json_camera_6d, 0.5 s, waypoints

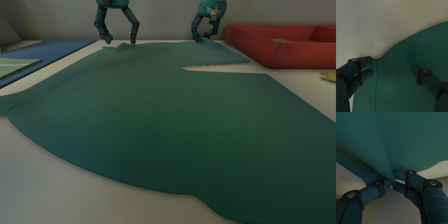R 132 -302 555, -15 39 91, -98 -15 -10, 0, tips 0 -7 142, 12 9 145, -12 8 145. L -159 -248 460, -6 60 79, 100 8 1, 62, tips 0 40 146, 12 -39 147, -12 -39 146. Base. Head 0 38. Camera 924, 0 -79 -62
{"right": {"position": [0.132, -0.302, 0.555], "rotation": [-0.097, 0.909, -0.406, -0.984, -0.148, -0.096], "gripper": 0.000, "thumb": [0.000, -0.007, 0.142], "index": [0.012, 0.009, 0.145], "middle": [-0.012, 0.008, 0.145]}, "left": {"position": [-0.159, -0.248, 0.460], "rotation": [0.055, -0.793, 0.607, 0.997, 0.077, 0.011], "gripper": 0.062, "thumb": [0.000, 0.040, 0.146], "index": [0.012, -0.039, 0.147], "middle": [-0.012, -0.039, 0.146]}, "base": [0.000, 0.000, 0.000], "head": [0.000, 0.663]}

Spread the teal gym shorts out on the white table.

{"right": {"position": [0.131, -0.300, 0.556], "rotation": [-0.095, 0.909, -0.407, -0.985, -0.146, -0.096], "gripper": 0.000, "thumb": [0.000, 0.016, 0.127], "index": [0.012, -0.013, 0.133], "middle": [-0.012, -0.012, 0.134]}, "left": {"position": [-0.156, -0.232, 0.473], "rotation": [0.055, -0.793, 0.607, 0.997, 0.077, 0.010], "gripper": 0.063, "thumb": [0.000, 0.041, 0.146], "index": [0.012, -0.040, 0.147], "middle": [-0.012, -0.040, 0.147]}, "base": [0.000, 0.000, 0.000], "head": [0.005, 0.663]}
